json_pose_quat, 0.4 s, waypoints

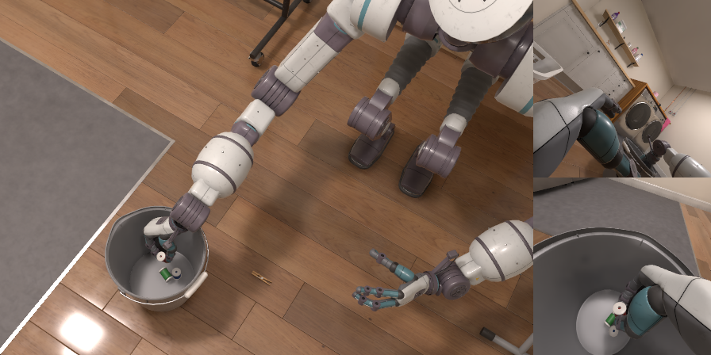R 796 -428 165, 25 28 -93, -2 -96 -29, 10, tips 21 41 152, 30 73 154, 6 71 153. L 587 105 348, 13 -99 0, -95 -12 -30, 119, tips 21 13 152, 30 -130 154, 6 -130 154. Camera 1238 42 1913, -42 -18 -89, -52 85 8
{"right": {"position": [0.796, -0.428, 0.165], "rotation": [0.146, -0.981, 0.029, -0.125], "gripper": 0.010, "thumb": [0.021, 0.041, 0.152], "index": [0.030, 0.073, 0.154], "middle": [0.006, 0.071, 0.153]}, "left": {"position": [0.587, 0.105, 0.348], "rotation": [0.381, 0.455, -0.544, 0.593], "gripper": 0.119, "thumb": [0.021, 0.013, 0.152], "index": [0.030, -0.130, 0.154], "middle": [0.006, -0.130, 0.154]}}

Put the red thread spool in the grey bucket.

{"right": {"position": [0.801, -0.439, 0.084], "rotation": [0.168, -0.981, 0.052, -0.080], "gripper": 0.000, "thumb": [0.022, 0.047, 0.151], "index": [0.030, 0.067, 0.152]}}
